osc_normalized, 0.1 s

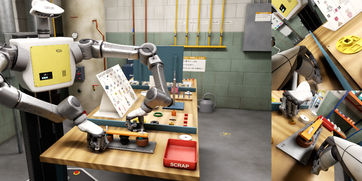R 547 -20 786, 0 0 -100, 84 54 0, 8, tips 17 34 122, 18 67 123, 7 49 68, -12 46 60. L 530 231 787, 0 0 -100, 84 54 0, 8, tips 17 -34 122, 18 -67 123, 7 -48 68, -11 -47 60. Base. Camera 1366 -557 1324, -70 67 -26, 69 72 -1

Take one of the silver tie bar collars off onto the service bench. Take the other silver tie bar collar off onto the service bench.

[0.000, 0.000, 0.000, 0.000, 0.000, 0.000, 0.82, 0.000, 0.000, 0.000, 0.000, 0.000, 0.000, 0.000, 0.000, 0.000, 0.000, 0.000, 0.000, 0.000, 0.000, 0.000, 0.000, 0.000, 0.000, 0.83, 0.000, 0.000, 0.000, 0.000, 0.000, 0.000, 0.000, 0.000, 0.000, 0.000, 0.000, 0.000, 0.000, 0.000, 0.000]
